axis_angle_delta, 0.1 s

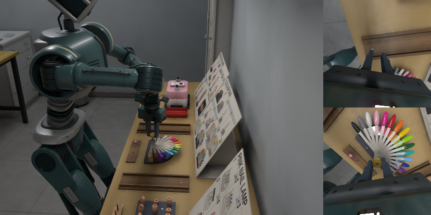R 334 8 91, 1 0 -100, 91 -40 0, 25. L 284 229 73, 0 1 -100, 94 -35 0, 23. Base. Camera 486 -1242 781, -8 91 -41, 100 8 -1

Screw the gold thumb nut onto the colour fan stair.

right position: 0.0 0.0 -0.7; gripper: 0.0
left position: 0.0 0.0 0.0
base: 0.0 0.0 0.0
